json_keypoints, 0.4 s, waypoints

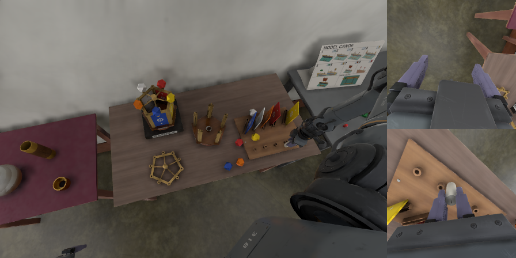R 56 -637 74, 0 0 -100, -32 95 0, 22. L 341 399 196, 1 0 -100, 82 -58 0, 94. Base. Camera 203 -41 956, 29 -28 -92, -69 -72 0
{"right": {"points": [56.2, -637.0, 194.2, 62.4, -656.9, 74.1, 49.2, -617.3, 74.2]}, "left": {"points": [340.1, 399.0, 315.6, 387.4, 366.3, 195.8, 294.2, 432.0, 195.3]}, "base": [0.0, 0.0, 0.000]}

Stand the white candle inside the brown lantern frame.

{"right": {"points": [64.8, -632.9, 237.8, 70.7, -649.9, 117.8, 58.0, -615.4, 117.9]}, "left": {"points": [339.9, 399.0, 315.6, 387.2, 366.3, 195.8, 294.0, 432.0, 195.3]}, "base": [0.1, 0.1, 0.000]}
